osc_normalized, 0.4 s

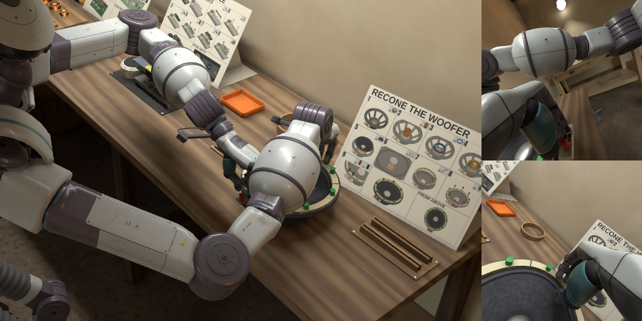R 872 -42 129, 5 5 -100, 76 64 7, 22, tips 22 37 153, 34 79 154, 9 79 154. L 641 -137 132, 11 -33 -94, -57 75 -34, 0, tips 29 -54 100, 26 -61 154, 8 -55 93. Base. Camera 215 -1285 1172, 26 75 -60, 95 -30 3

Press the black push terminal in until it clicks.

[0.000, 0.000, 0.000, 0.000, 0.000, 0.000, 0.62, 0.000, 0.000, 0.000, 0.000, 0.000, 0.000, 0.006, 0.002, 0.003, -0.034, 0.092, 0.156, 0.000, 0.000, 0.000, 1.00, 0.000, 0.000, 0.000, 0.003, 0.013, -0.008, 0.000, 0.000, 0.000, 0.000, 0.000, 0.000]
